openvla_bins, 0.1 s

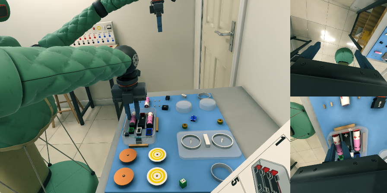R -42 70 640, 11 87 48, 99 -7 -11, 21. L 79 -376 969, 11 87 48, -4 48 -87, 110. Base. Camera 402, -11 -87 -48

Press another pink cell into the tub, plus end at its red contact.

128 125 126 128 128 128 74 128 128 128 128 128 128 255 128 128 128
